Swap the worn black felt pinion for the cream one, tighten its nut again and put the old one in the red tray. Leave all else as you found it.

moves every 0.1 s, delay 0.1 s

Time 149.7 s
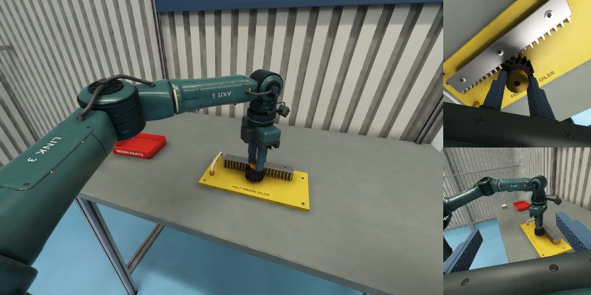C531 R580518290419507558557489581110e616585234 L523576358501600501549500413031e456524325

L500499501500442500500
L500498501500442500500
L500498501500442500500e501492498
L500498501500442500500
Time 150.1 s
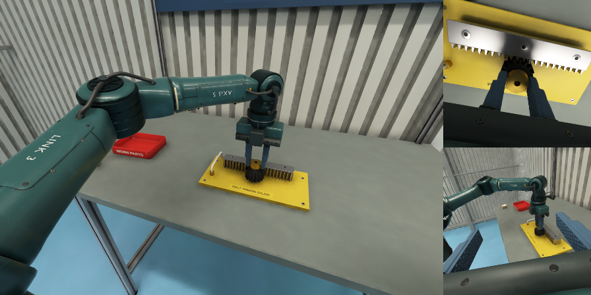C531 R580518290419507558557489581110e616585234 L523576358501600501599499487031e456522325

L500498501500442500500
L500498501500442500500
L500498501500442500500
L499498501500442500500
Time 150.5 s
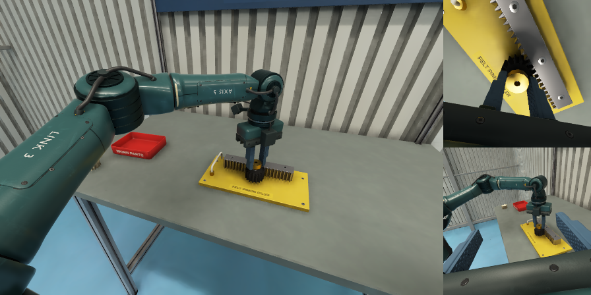C531 R580518290419507558557489581110e616585234 L524576358501600500577499564031e456520324

L499499501500442500500
L499500501500444500500
L500499501500454500500
L500499501500466500500
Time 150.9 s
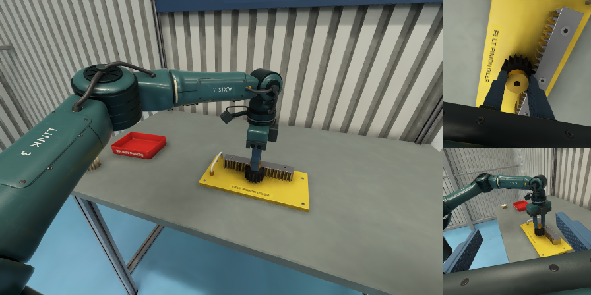C531 R580518290419507558557489581110e616585234 L524575358502600500511500599031e456518324

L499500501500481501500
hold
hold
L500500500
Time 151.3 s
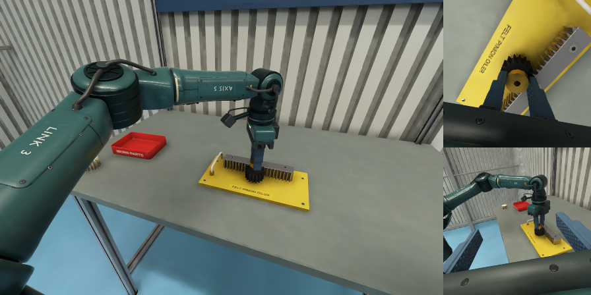C531 R580518290419507558557489581110e616585234 L523575358501600500494500600031e457518324

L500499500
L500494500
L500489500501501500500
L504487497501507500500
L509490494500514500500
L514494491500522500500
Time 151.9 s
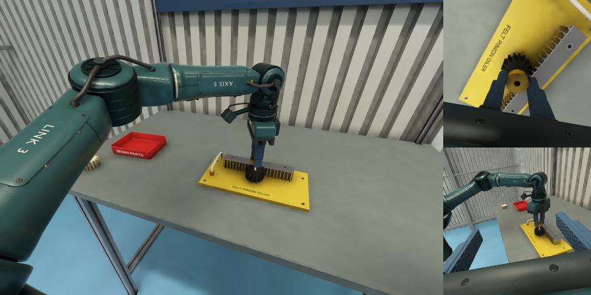C531 R580518290419507558557489581110e616585234 L524572358501600501498499600031e457516323

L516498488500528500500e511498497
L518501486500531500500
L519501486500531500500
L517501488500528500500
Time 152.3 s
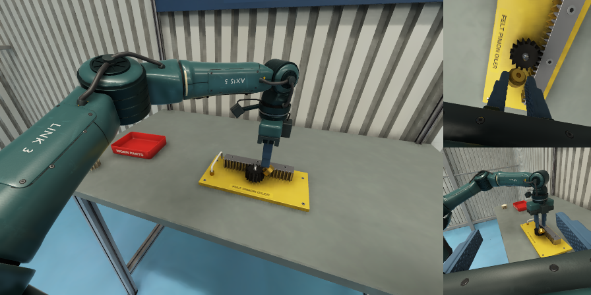C531 R580518290419507558557489581110e616585234 L530570353501600501534499594022e462515322

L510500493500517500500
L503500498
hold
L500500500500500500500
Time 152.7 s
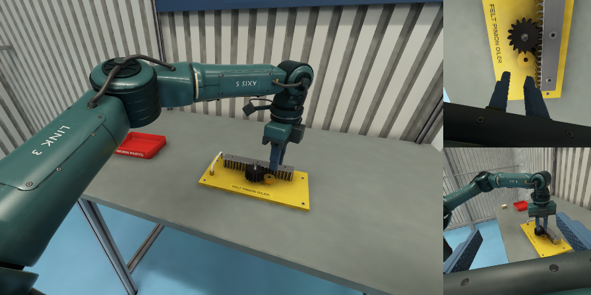C531 R580518290419507558557489581110e616585234 L535570350501600501558499582022e465516322

L500500500500501500540
L499500501501504500540
L497500502503508501536
L495500504506515501500
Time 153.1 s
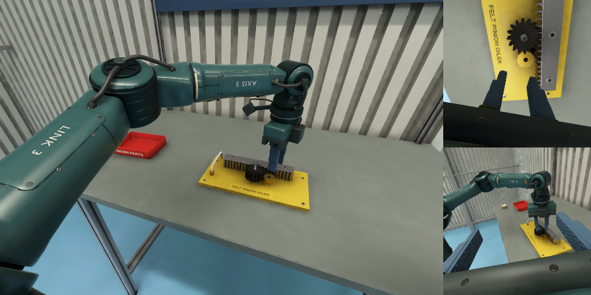C531 R580518290419507558557489581110e616585234 L535570350501600501560498580036e465516322

L493500505508522502500
L491500507510528502500
L490501507511531502500
L490501507512532502500
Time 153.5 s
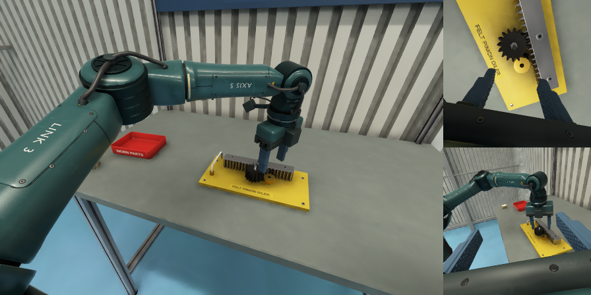C531 R580518290419507558557489581110e616585234 L532570352500599512580492559063e461515322

L491501508512532503500
L492500508511531503500
L492500507511531502500
L491500506511532502500
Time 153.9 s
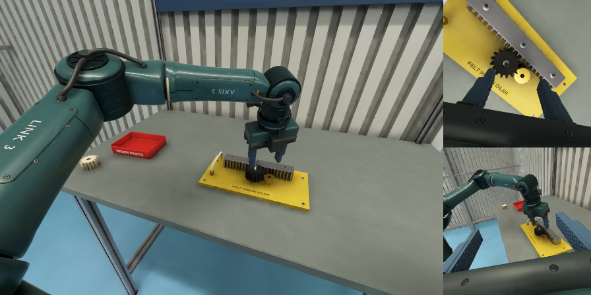C531 R580518290419507558557489581110e616585234 L528571355507595529599490510063e450514323

L492500506511532502500
L493500506511530502500
L494500505510526502500e479499498
L496500503507519502500e485499498
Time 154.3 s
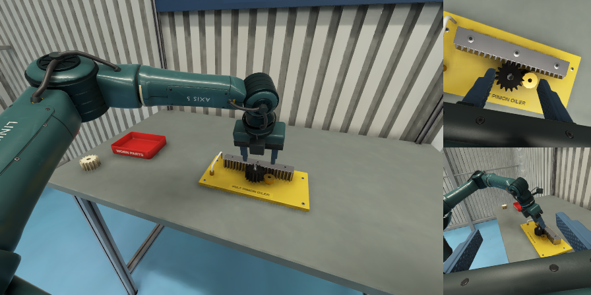C531 R580518290419507558557489581110e616585234 L525570358518591538595494470063e442515323

L497499502504513501500
L499500501502506501500
hold
L501501500500500500500
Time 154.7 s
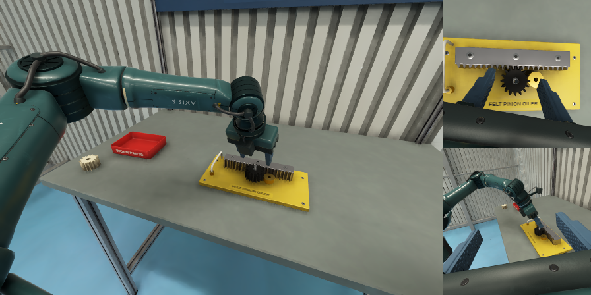C531 R580518290419507558557489581110e616585234 L524570359524588541587499451063e438515322

hold
L499501500
L500505499
L501512498
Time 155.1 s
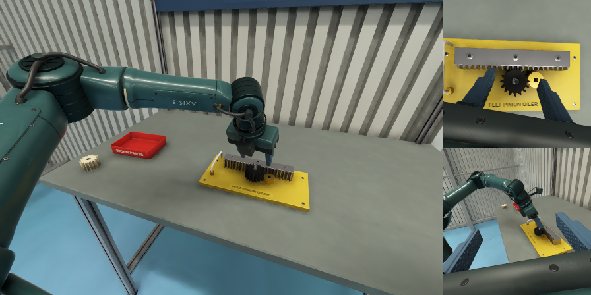C531 R580518290419507558557489581110e616585234 L524571359524588541587499451063e438515322

L501519498
L500521499
L500519500
L500515500
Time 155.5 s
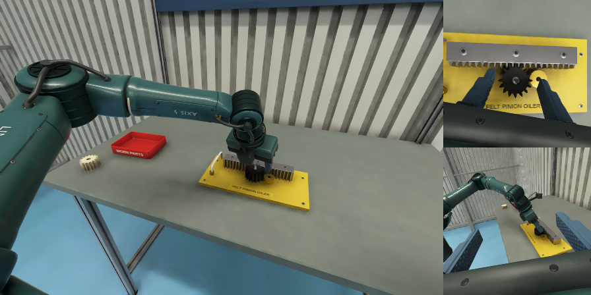C531 R580518290419507558557489581110e616585234 L524577358524588541587499451063e438518324

L500509500
hold
hold
L500500500499500500497
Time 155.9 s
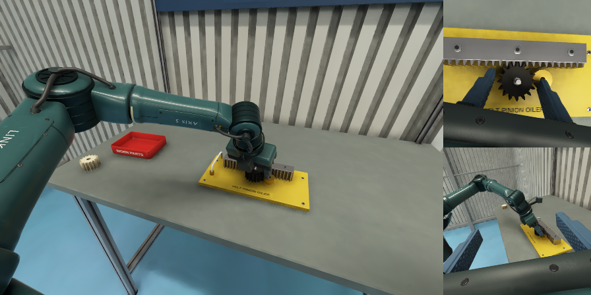C531 R580518290419507558557489581110e616585234 L524581358524588541587499451063e438520324

hold
hold
L500499500500500500497
hold
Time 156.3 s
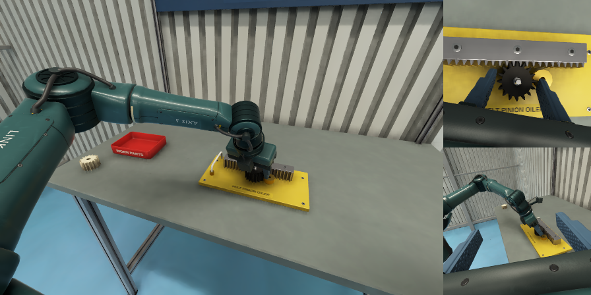C531 R580518290419507558557489581110e616585234 L524581358524588540587499451060e438520324

L500500500500500500497
L500500500
L500500500500500500497
hold
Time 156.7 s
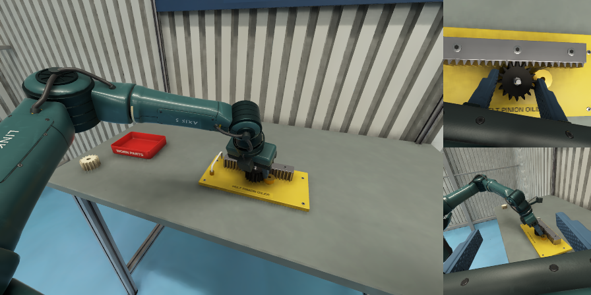C531 R580518290419507558557489581110e616585234 L524581358524588540587499451054e438520324

L500500500500500500497
hold
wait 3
L500493500
L500485500
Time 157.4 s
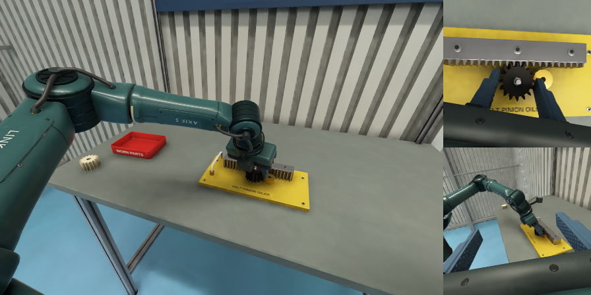C531 R580518290419507558557489581110e616585234 L524581358524589540587499451050e438520324

L500473500
L499467501500499500500
L490468505500498500500
L478476511500496500500e483489493
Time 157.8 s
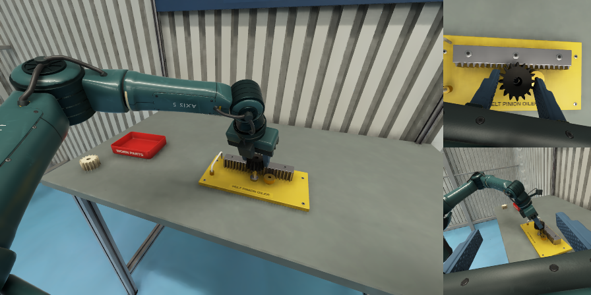C531 R580518290419507558557489581110e616585234 L522568359523588540588499452050e437515322

L463487518500494500500e473495493
L453495523500493500500e466501492
L448501525500492500500
L447501526500492500500
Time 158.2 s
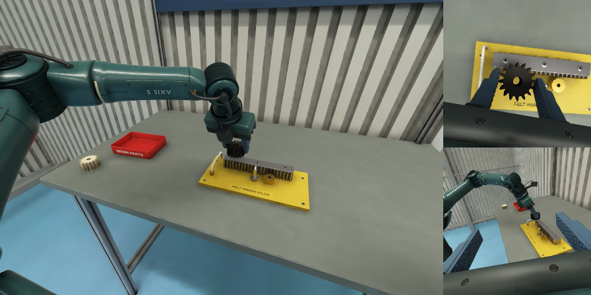C531 R580518290419507558557489581110e616585234 L507565366520588542591499459050e428514320

L447500526500492501500
L448501525500492501500
L448501525500491500500
L447501525500491500500e476505488
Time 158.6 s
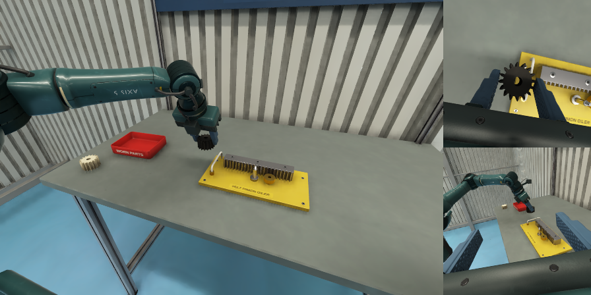C531 R580518290419507558557489581110e616585234 L485566376515589544595499470050e414518316

L447500526500491500500
L448500526500492500500
L448501525500492501500
L449501524500492501500
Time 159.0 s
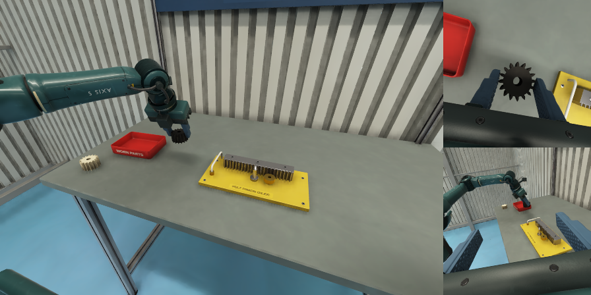C531 R580518290419507558557489581110e616585234 L463566387510589545598498482050e405521311

L449500525500492500500
L448500525500492500500
L448500525501491500500e495502497
L448501524501491500500e498502500
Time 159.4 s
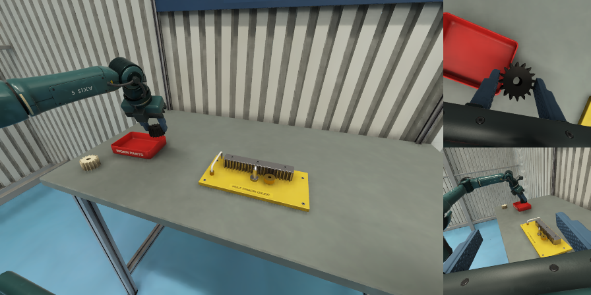C531 R580518290419507558557489581110e616585234 L441566397504589546600499493050e400524309

L452503523500492500500e501503501
L459507520500494501500e503505503
L475511513500496501500e503504503
L489512506
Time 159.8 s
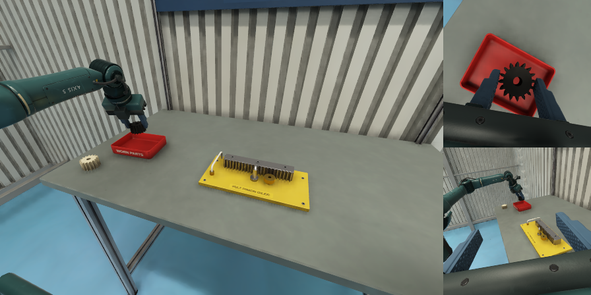C531 R580518290419507558557489581110e616585234 L422568406499589546600499504050e400525309

L498509501
hold
L500500500
hold
L500501500501500500490
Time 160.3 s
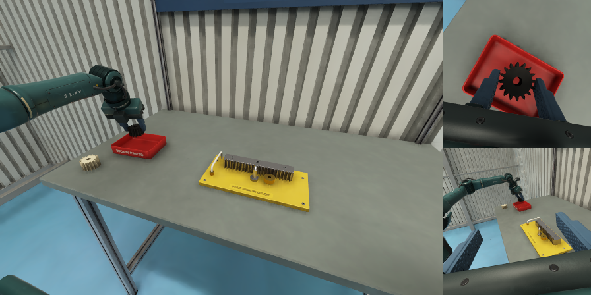C531 R580518290419507558557489581110e616585234 L421572406499589546600499505050e401527310

L501505500501500500490
L500511500500500500490
L500520500499500500490
L500526500500500500490
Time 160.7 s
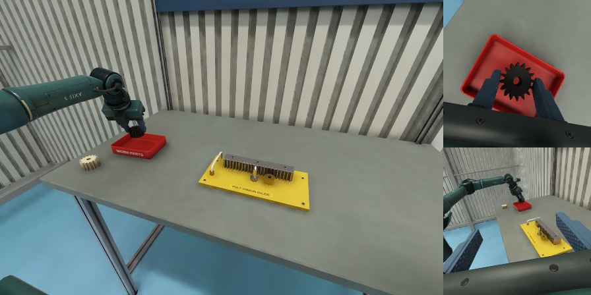C531 R580518290419507558557489581110e616585234 L421574406498588547600499505047e400527310

L500525500500500500490
L500519500
L500513499
L500508500500500500517
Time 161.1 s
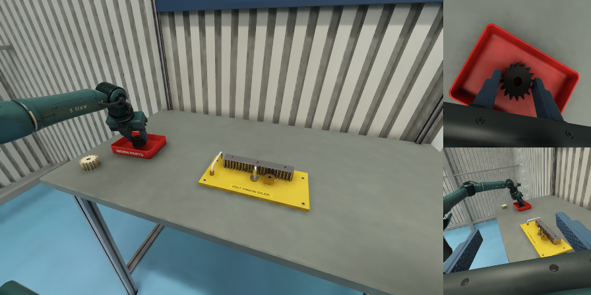C531 R580518290419507558557489581110e616585234 L421583407498589546600499505046e400531310

L500504500
hold
hold
hold
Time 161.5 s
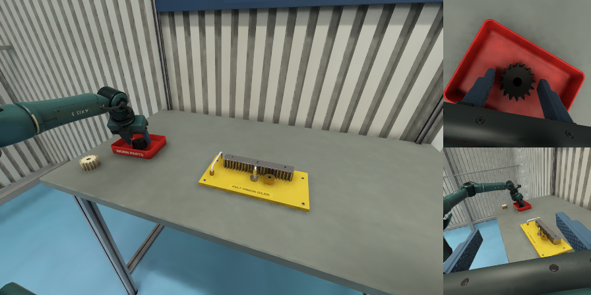C531 R580518290419507558557489581110e616585234 L421585407498589546600499505063e400531310

hold
L500494500
L500486500
L500472499
L504463498500500500476
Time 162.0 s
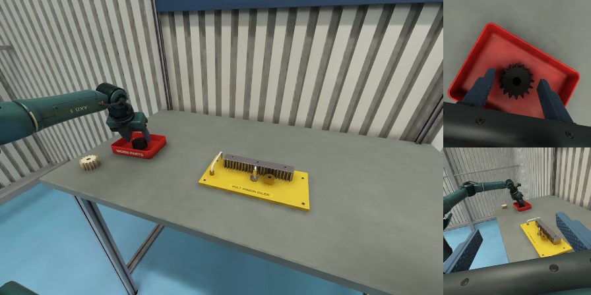C531 R580518290419507558557489581110e616585234 L421582406498589546600499505063e400531310

L516462493500501500500
L530468486500502500500
L541482481500503500500e502487499
L547493478500503500500
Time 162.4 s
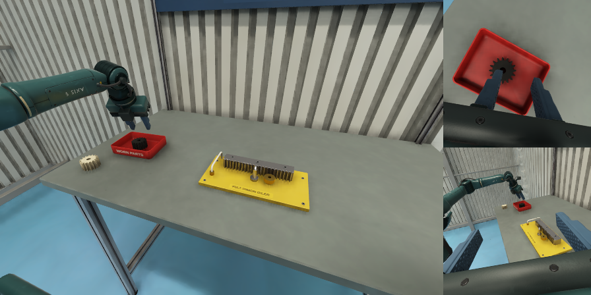C531 R580518290419507558557489581110e616585234 L432567401500589546600499502039e400524309

L550500477499504500500
L549501477499504500500
L549501477499503500500
L550501477499503500500
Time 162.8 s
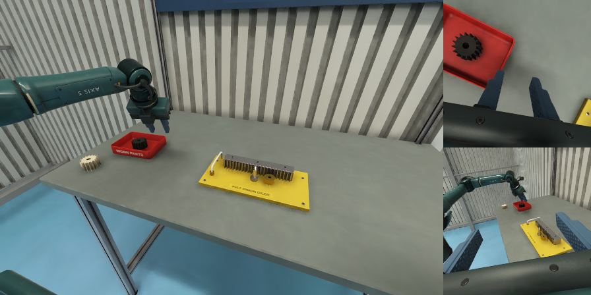C531 R580518290419507558557489581110e616585234 L453567392502589546600499497039e403522311

L550501477499504500500e516491508
L549501477499504500500e519490509
L549500477500504500500e520491509
L549501477500504500500e523492510
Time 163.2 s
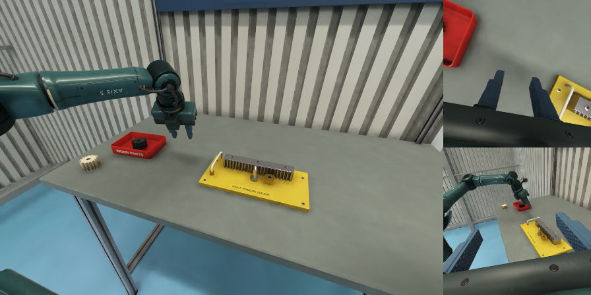C531 R580518290419507558557489581110e616585234 L471567384504589545600500493039e409519313

L550501476499504500500e526493511
L549501477499503499500e529492511
L550501477499503499500
L549501477499504500500
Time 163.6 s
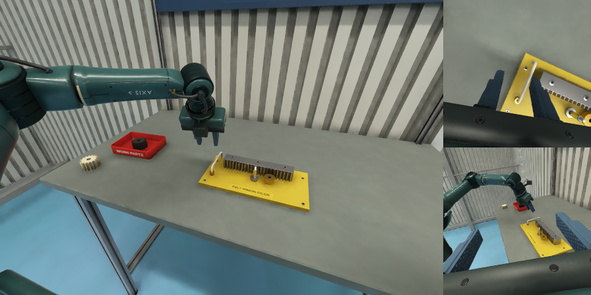C531 R580518290419507558557489581110e616585234 L494568373506590544599499487039e423515319

L550500476499504500500
L550501477500504500500
L550502477500503500500
L548505477500503500500e541495503
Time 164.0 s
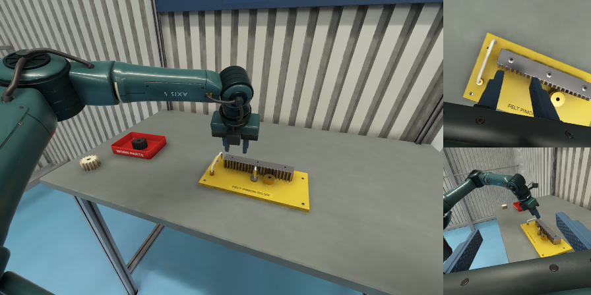C531 R580518290419507558557489581110e616585234 L513568365508590543598499482039e434514322

L545508479
L540509482500501499500
L528509487
L517507492
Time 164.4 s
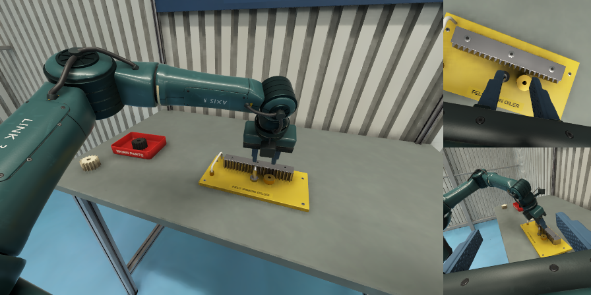C531 R580518290419507558557489581110e616585234 L530571356509590542598499480039e451513323

L508504496
L502501499500501500500
hold
hold
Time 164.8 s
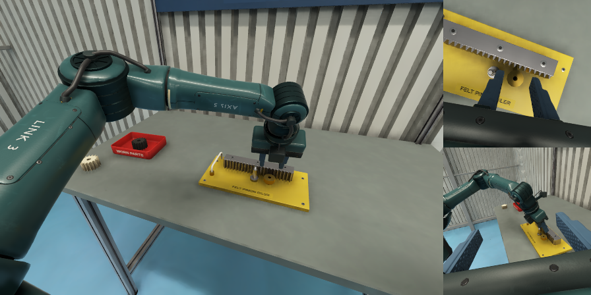C531 R580518290419507558557489581110e616585234 L533572355510590542598499480039e455514323

L500505499
L500511499
L500517500
L500520500
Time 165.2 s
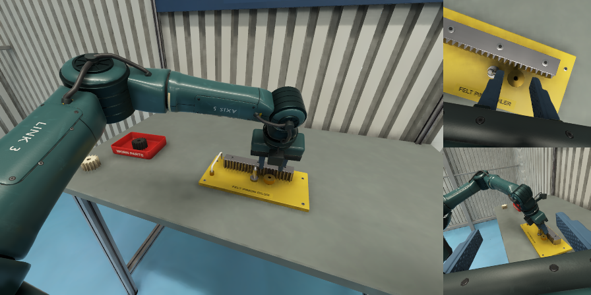C531 R580518290419507558557489581110e616585234 L533576355510590542598499479039e455516323

L501521500
L501519500
L500516501
L500513501
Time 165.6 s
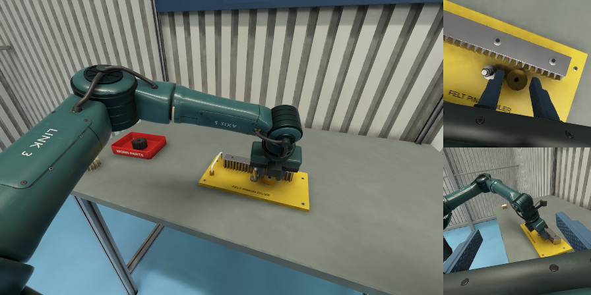C531 R580518290419507558557489581110e616585234 L534584355510590542598499479039e456519324

L500507500
hold
hold
L500500500500499500461
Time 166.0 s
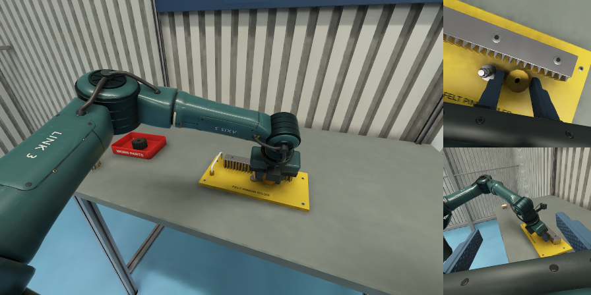C531 R580518290419507558557489581110e616585234 L534586355510590542598499479039e456521325

hold
L500500500500500500500
hold
hold
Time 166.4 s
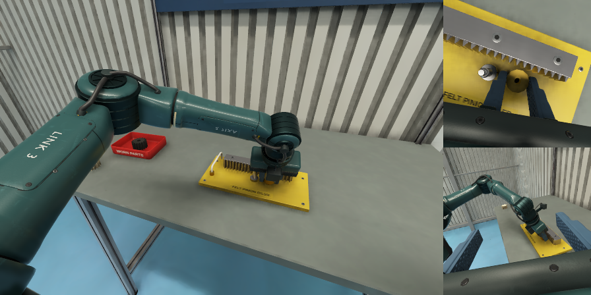C531 R580518290419507558557489581110e616585234 L534586355509590542598499480030e456521324

hold
L501496498
L504492495
L511490487
L516494481e515492495
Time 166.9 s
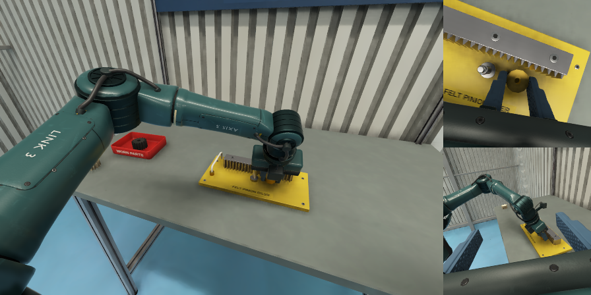C531 R580518290419507558557489581110e616585234 L536584353510590542598499480030e458519324

L517499479
L515504482
L509507489
L504508496500500500516
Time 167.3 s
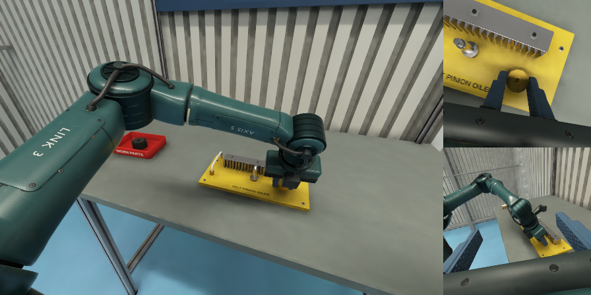C531 R580518290419507558557489581110e616585234 L541584346509590542598499480030e463518323

L500505500
hold
hold
hold
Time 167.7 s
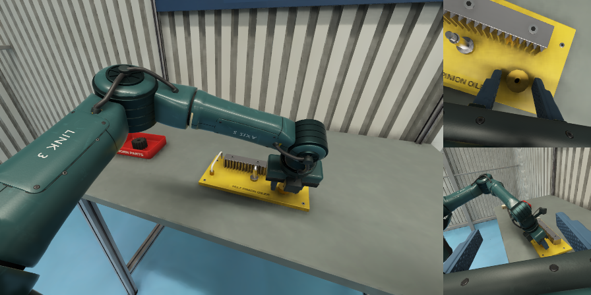C531 R580518290419507558557489581110e616585234 L542586346509590542598499480046e464519323

hold
L500494500
L500485500
L498470500
L494460501500499500522
L480462505500498500500
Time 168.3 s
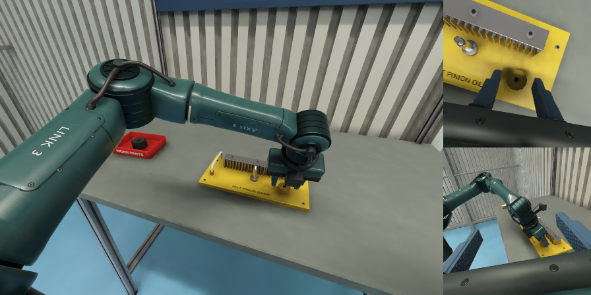C531 R580518290419507558557489581110e616585234 L541579345509590543598499480046e463516322

L464470509500497500500
L451484512500496500500
L445494512500495500500
L443500513500495501500e449499497
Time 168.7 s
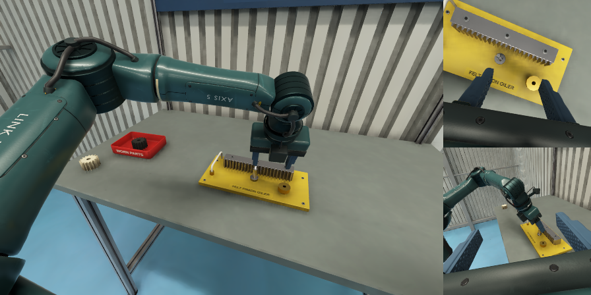C531 R580518290419507558557489581110e616585234 L528567348508590543599499484068e450510321

L443501513500495501500e450499493
L443501513500494500500
L444500512499494500500
L444500512499495501500
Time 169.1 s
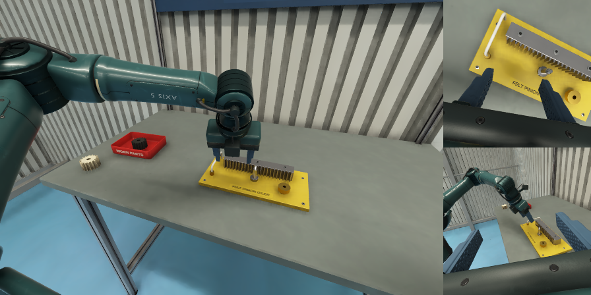C531 R580518290419507558557489582110e616585234 L505567353505590544600499491068e429511319

L444500512500495501500
L443500513500495500500
L443500513500495500500e458512478
L443500513500495501500e462512477
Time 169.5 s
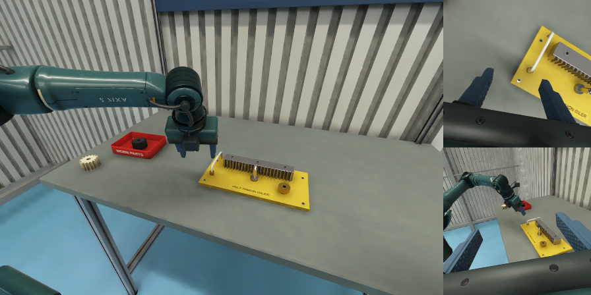C531 R580518290419507558557489582110e616585234 L478567359502590543600498499068e405517310

L445500512500494501500e466513477
L444500512500494500500e468516476
L444500513500495500500e471517476
L443500513500495501500e474517476
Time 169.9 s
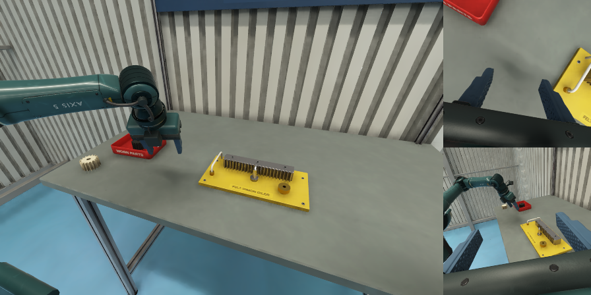C531 R580518290419507558557489581110e616585234 L458567363499590543600499506068e394522302

L443500512500495501500
L444500512500494500500
L444500513500494500500
L445500512500495500500
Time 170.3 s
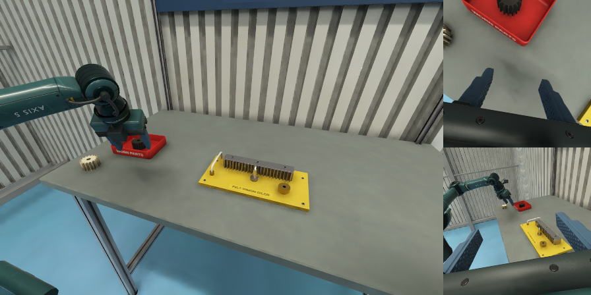C531 R580518290419507558557489581110e616585234 L434568368495590543599499513068e384529293

L444500512500495501500
L443502512500495501500
L446505512500496500500
L449511512500497500500
